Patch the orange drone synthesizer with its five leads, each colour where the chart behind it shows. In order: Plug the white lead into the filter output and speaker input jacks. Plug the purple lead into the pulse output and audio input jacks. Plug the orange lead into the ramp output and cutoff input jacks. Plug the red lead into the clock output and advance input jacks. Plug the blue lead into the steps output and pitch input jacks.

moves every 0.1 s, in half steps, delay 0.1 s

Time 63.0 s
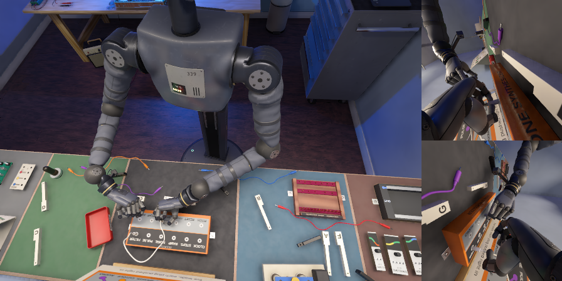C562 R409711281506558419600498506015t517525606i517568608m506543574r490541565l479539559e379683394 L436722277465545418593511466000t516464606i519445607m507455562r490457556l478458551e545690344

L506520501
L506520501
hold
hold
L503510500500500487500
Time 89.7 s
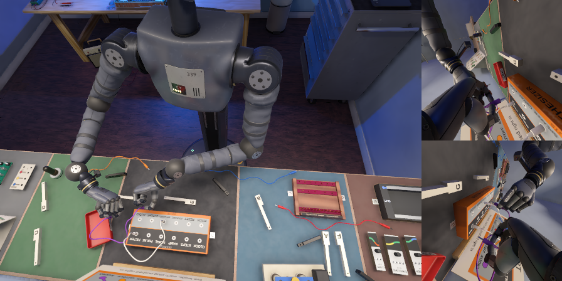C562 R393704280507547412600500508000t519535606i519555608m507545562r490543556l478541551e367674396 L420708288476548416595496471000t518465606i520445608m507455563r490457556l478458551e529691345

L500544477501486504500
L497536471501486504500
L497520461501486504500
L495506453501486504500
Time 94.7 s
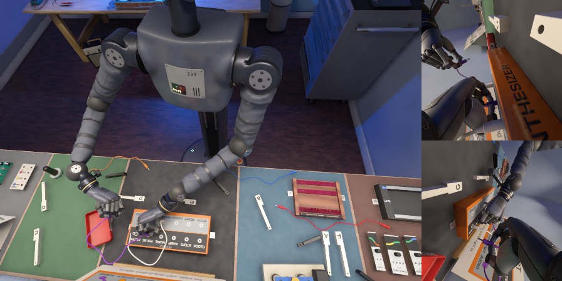C562 R393704280507547412600500508000t517535606i519555608m507545562r490543556l478541551e367674396 L423723266486547413599514492000t516464606i518444609m507455562r490457556l478459551e519691348

hold
L500506503501500489500
L497502503500500482500
L497500503499500486500
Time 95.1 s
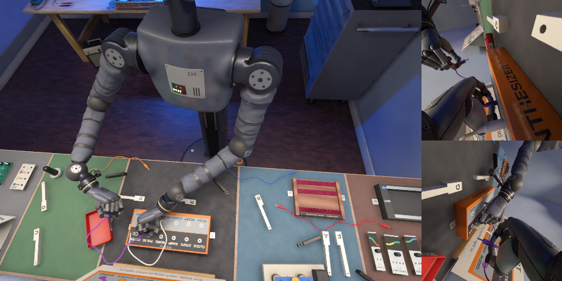C562 R393704280507547412600500508000t517535606i519555608m507545562r490543556l478541551e367674396 L422723266489548413599509492000t516464607i519445609m507455562r490457556l478459551e519691347

L498498504
hold
Rt502507497i501494497 L500498503
hold
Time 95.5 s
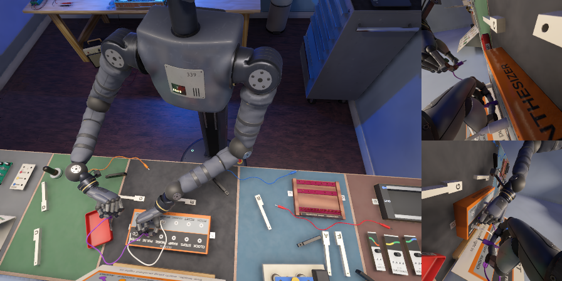C562 R393704280507547412600500508000t517535606i519555608m507545562r490543556l478541551e367674396 L422723266491548413600504492000t517464607i519445609m507455562r490457556l478459551e518691345

hold
L500500503
L500502503500500503500t504484491i504517487
Lt501494497i501506496
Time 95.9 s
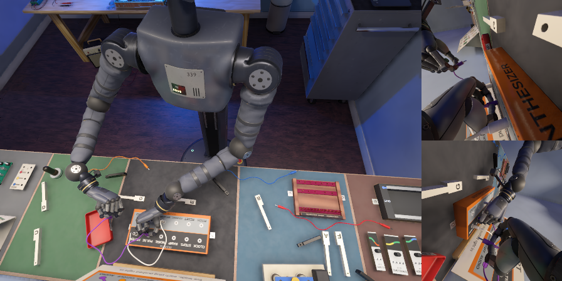C562 R393704280507547412600500508000t518535606i519555608m507545562r490543556l478541551e367674396 L422723266491548413600505492000t517464607i519445609m507455562r490457556l478459551e518691345

Lt500501500i500499500
Lt500502500i500498500
L501498504t500501500i500499500
L503484523t500502500i500499500
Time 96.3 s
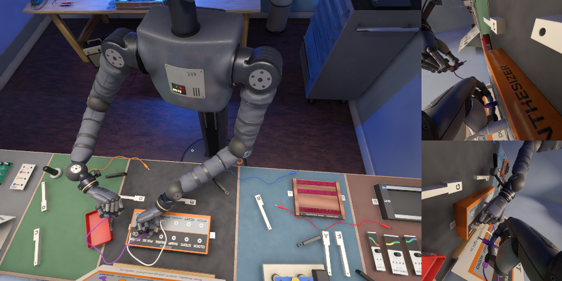C562 R393704280507547412600500508000t518535606i519555608m507545562r490543556l478541551e367674396 L422723266490548413600506492002t516466607i519443609m507455562r490457556l478459551e518691346

R503500500 L507470543502502499500t500506500i499492500m500501502r500501502l500501501
R512498506500496500500 L511464548504514499500t500510500i498488499m500501507r500501504l500501503
R524498511500492500500e496496501 L514464546507528502500t501509501i499490499m500502507l501502506
R537500514500488500500 L517468537510534502500t501504500m499501507r500501506
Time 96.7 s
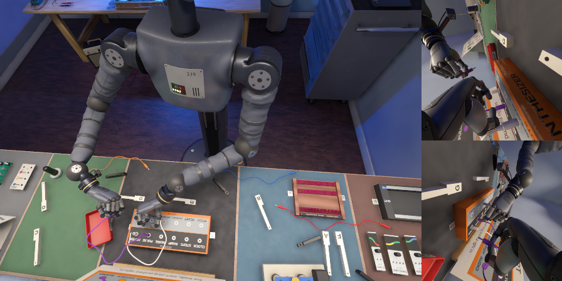C562 R394704281508547412600500509000t518535606i519555608m507545562r490543556l478541551e367674396 L423717275485550415599506485013t516473607i517434608m507456567r490459559l478460553e524692347

R540500514501484502500 L518468532513536503500m499500505l501500502
R541502516503482500500 L525458531510536502500t500500499r500501505l500500502
R538500515500482500500 L538448534507532502500i500501500m500500502r500500502
R539500517500482500500 L557452526500510500500r500500502l500500502
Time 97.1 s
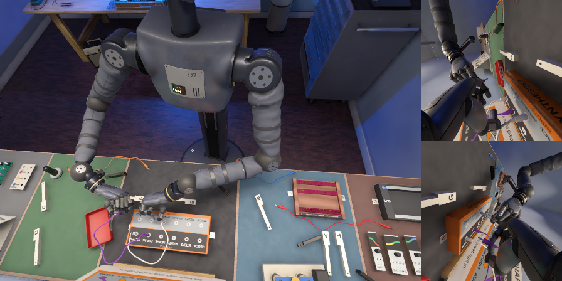C562 R403704284518548414598500521000t518535606i519555608m507545562r490543556l478541551e367674396 L427709283463555425592509461016t517475607i517431608m506457573r490460565l478461557e542684329

R539498517502482499500 L571464514492490499500m500500501l501500502
R535498515502484499500 L565482504489480499500
R531498513500486500500 L550494495489478496500
R525500508501490502500 L533502494492482496500
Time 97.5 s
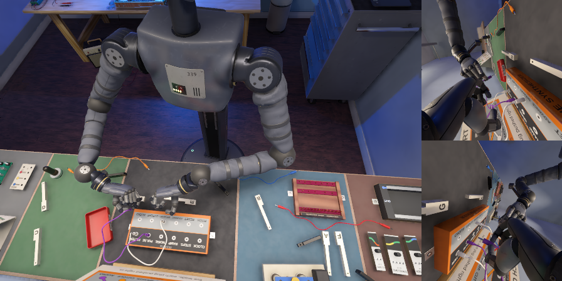C562 R412704287529548417594500533000t518535606i519555608m507545562r490543556l478541551e368675395 L441703285468551420594506467015t517475606i517432608m506457574r490460566l479461559e555682332

R514502504 L520504496494486499500
R507500502500498500500 L513504497
R504500502 L507502499499496498500
hold
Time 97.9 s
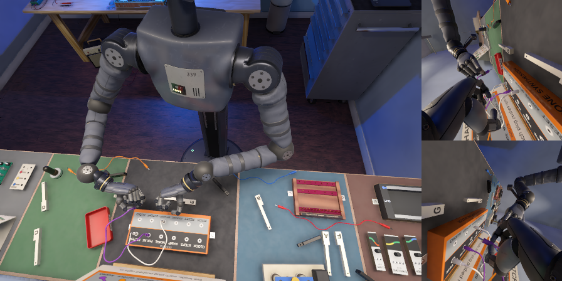C562 R415704288532548418593500536000t518535606i519555608m507545562r490543556l478541551e368675394 L446703284476549416597504474015t517475606i517432608m506457574r490460566l479461559e556685340

L500500500
R500500500
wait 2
R497518500500506500500
R497538497500514500500
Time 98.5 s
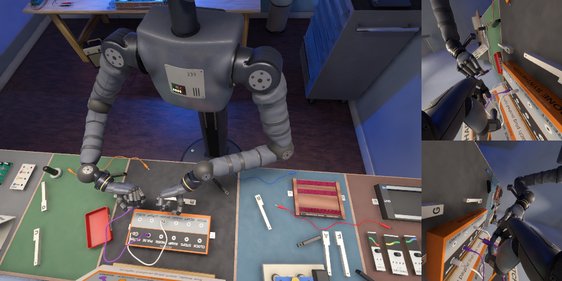C562 R415704288531548418593500536000t518535606i519555608m507545562r490543556l478541551e368675394 L446704284477549416597504475015t517475606i517432608m506457574r490460566l479461559e556686341

R497554490502522499500
R495558481500526497500
R495542468500522500500
R497520461500516500500t500507497i501493496
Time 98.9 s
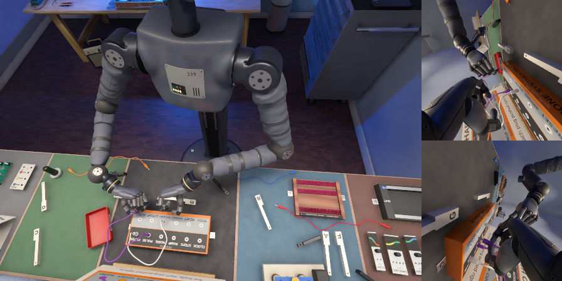C562 R413715285519549415598499521000t518535606i519555608m507545562r490543556l478541551e373679396 L446704284477549416597504475015t517475606i517432608m506457574r490460566l479461559e556686341

R497504464t501508496i502491495
R498502478
R500498487t501508496
R501498494
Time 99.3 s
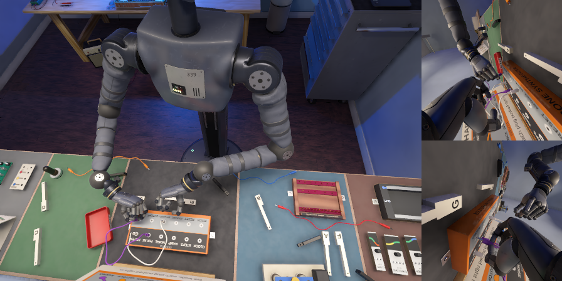C562 R413717278514549414599499516000t518535606i520555608m507545562r490543556l478541551e376681392 L446704284477549416597504475015t517475606i517432608m506457574r490460566l479461559e556686341

Rt500506497i500493496
hold
hold
Ri501494496
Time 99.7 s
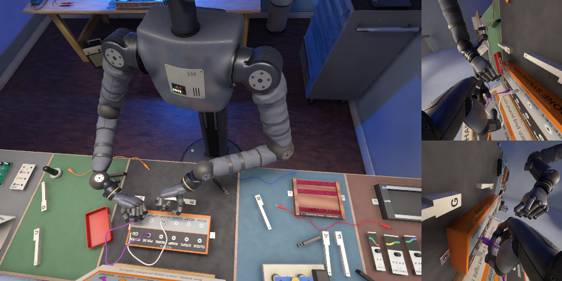C562 R413717278514549414599499516000t518535606i519555608m507545562r490543556l478541551e376681391 L446704284476549416597504475015t517475606i517432608m506457574r490460566l479461559e556686341

R500500500
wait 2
R500504500
R500508500500500503500
R500508500
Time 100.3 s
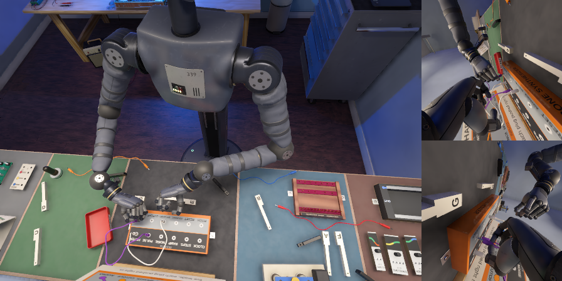C562 R413717278514549414599499516000t518535606i519555608m507545562r490543556l478541551e377681391 L446704284476549416597504475015t517475606i517432608m506457574r490460566l479461559e556686341

R501508502
R499506506
R498502510
R497502513
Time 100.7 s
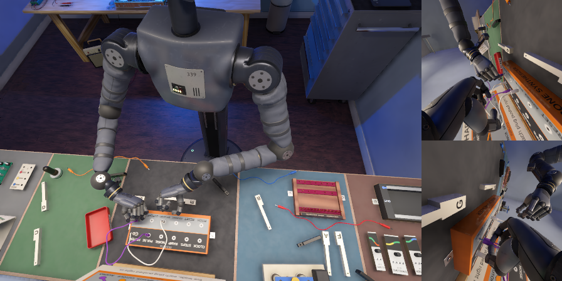C562 R412718279514549414599500516000t518535606i519555608m507545562r490543556l478541551e377681391 L446704284476549416597504475015t517475606i517432608m506457574r490460566l479461559e556686341

R499504511
R498504507t501507497i502493496
R498502504t501508496i502491495
Rt502510495i502490494
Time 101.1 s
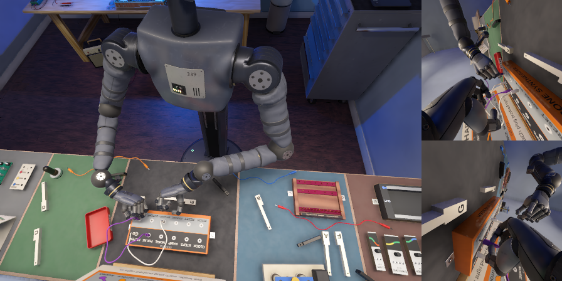C562 R412719280514549414599500516000t517535606i519555608m507545562r490543556l478541551e377681393 L446704284476549416597504475015t517475606i517432608m506457574r490460566l479461559e556686341

Rt502511494i502488493
Rt502513493i502487492
Rt502512494i503489493
Rt502513493i503488492
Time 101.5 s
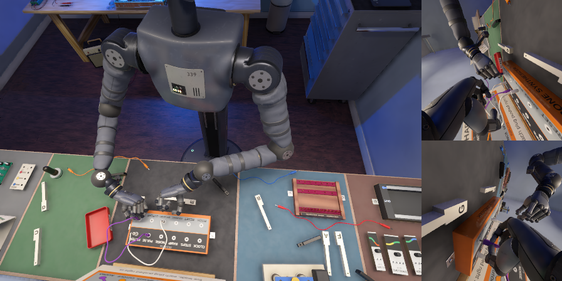C562 R412719281514549414599500516000t517535606i519555608m507545562r490543556l478541551e377681394 L446704284476549416597504475015t517475606i517432608m506457574r490460566l479461559e556686341

Rt502514493i503486491
R499504498t503517490i504483488
R499506498499498498500t503520487i504481485
R498510501500498497500t504521487i505480485
R498514501500500497500
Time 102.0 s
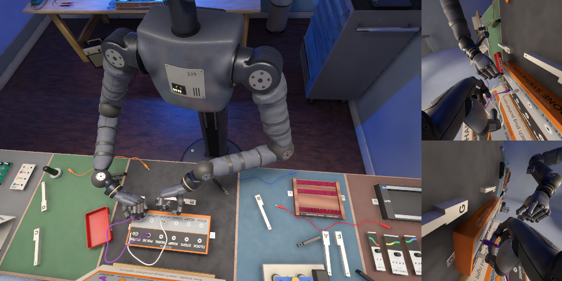C562 R412719280514548414599500516000t517535606i519555608m507545562r490543556l478541551e377681393 L446703284476549416597504475015t517475606i517432608m506457574r490460566l479461559e556686341

R497514500499500496500
R497516503501500494500
R497520503
R498522501500500497500
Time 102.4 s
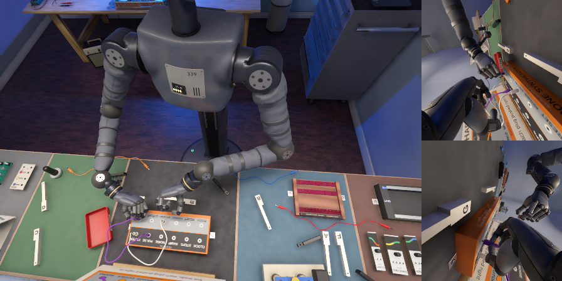C562 R412720280516547413599496516000t517536606i519555609m507545562r490543556l478541551e378682393 L446703284476549416597504475015t517475606i517432608m506457574r490460566l479461559e556685341

R498520501
R498518501502500499500e500500497
R498520501
R498522501
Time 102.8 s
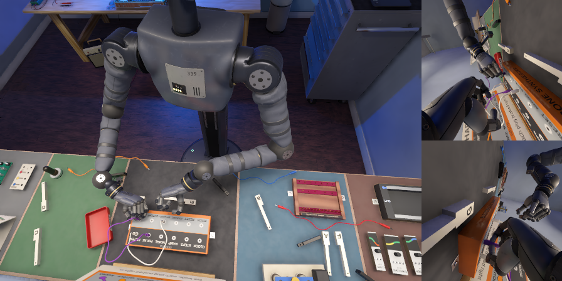C562 R412722280517546413599495516000t516536606i519555609m507545562r490543556l478541551e379683393 L446703285476549416597504475015t517475606i517432608m506457574r490460566l479461559e556685341

L499502496500500500500
hold
hold
R500510500504500505500
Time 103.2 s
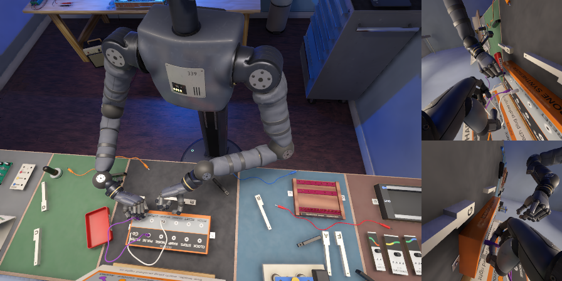C562 R412722280517546413599495516000t516536606i519555609m507545562r490543556l478541551e379683393 L446703284476548416597504475015t517475606i517432608m506457574r490460566l479461559e556685341

R500502500503500510500 L497500497
R500498500502500509500
R500496500
hold
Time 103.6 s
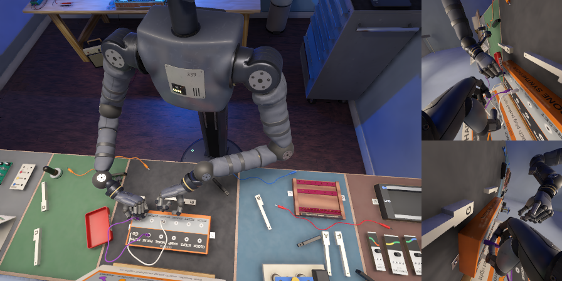C562 R412722280514549414599500516000t517536606i519555609m507545562r490543556l478541551e377682393 L446704284476549416597504475015t517475606i517432608m506457574r490460566l479461559e556686341

Rt503517490i504483488
Rt502512493i503487492m500500499r500501499l500501499
Rt501510494i502489493
R500500500t501509495i502490494 L503500500
R500504500t500510494i501488492 L509490495502496499500
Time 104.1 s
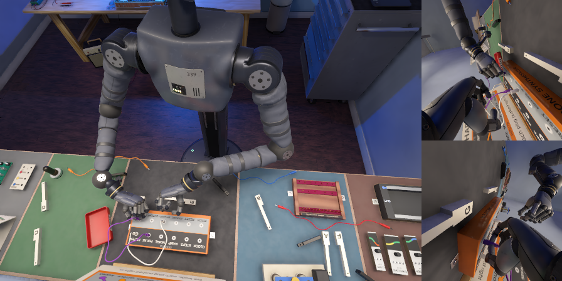C562 R412721280514548414599499516000t518536606i522556609m507545562r490543555l478542550e377682393 L446703284476549416597504475015t517475606i517432608m506457574r490460566l479461559e556685341

R498506501t500509495i499489493m500500501 L518480490505494496500
Rt501503499i500497499m500500501 L526468484508490491500
Rt501499500i501501500m500500499 L533464481510486490500
Rt501498500i501503500m500500499 L533462484511486491500
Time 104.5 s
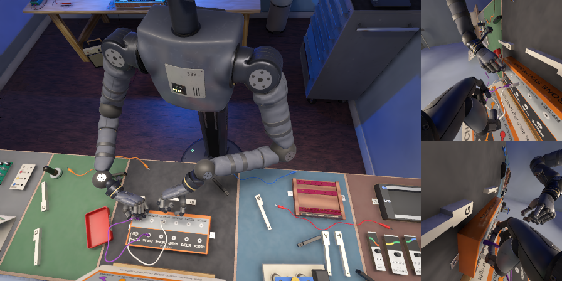C562 R412722281514548414599499516000t517535606i521556609m507545562r490543555l478542550e377682393 L451698282484553417598500481015t517475606i517432608m506457574r490460566l479461559e557684338

R500500503t501499500i501501500 L533464484512486490500
R498484520t501498500i501501500 L533464484512486490500
R494466541501502502500t500493502i500507500m500499504r500498502l500499501 L536464487514486491500
R492444553508510501500t499491500i498511499m500498507r500498506l501498505 L537462488515486496500
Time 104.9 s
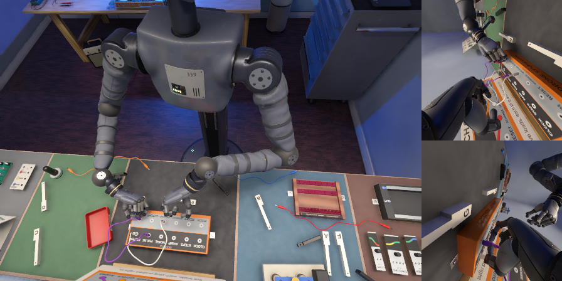C562 R411720283514549414599500516003t518533606i522558609m507545561r490543555l478542550e376681395 L458691278496561421599495491015t517475606i517432608m506457574r490460566l479461559e557682333

R493426552518518500500t499494500m500499508r500498505l501497505 L538462487516486497500
R498420530523522500500i497504499m500499507r500499507l500499504 L541462487517488499500
R503420507524524501500i498501499m500500506l500500502 L543460486518492500500
R505422491524526498500i498500499r500500505l500500502 L544464485519494505500
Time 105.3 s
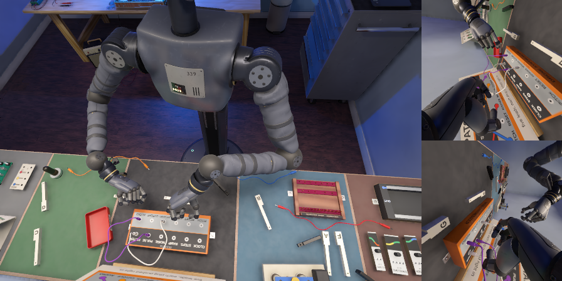C562 R410705292502560420600500503015t517526607i519568608m507543571r490540562l478540555e366673404 L467683276504570429600494499015t517475606i517432608m506457574r490460566l479461559e559678328

R504424486526526494500r500500502 L546464486519496508500
R500424490525526493500i499500500r500500502l501500502 L545466489519500508500
R496424498525524490500 L544466490519502508500
R494424505526522487500 L543466493518502509500
